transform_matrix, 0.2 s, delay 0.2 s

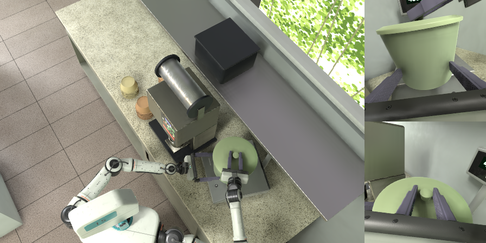R 534 -469 1102, 95 5 -31, 6 -100 1, 41. L 497 -379 973, 33 -92 -22, -94 -33 0, 128. Camera -201 -311 2799, 46 8 -89, 19 -98 1
right matrix: 0.305 0.056 0.951 0.534 0.022 -0.998 0.052 -0.469 0.952 0.005 -0.306 1.102; gripper: 0.041
left matrix: 0.073 -0.942 0.327 0.497 -0.209 -0.335 -0.919 -0.379 0.975 -0.001 -0.221 0.973; gripper: 0.128

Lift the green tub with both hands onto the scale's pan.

right matrix: 0.305 0.056 0.951 0.533 0.023 -0.998 0.052 -0.469 0.952 0.006 -0.306 1.103; gripper: 0.001
left matrix: 0.073 -0.942 0.326 0.497 -0.209 -0.334 -0.919 -0.379 0.975 -0.001 -0.221 0.973
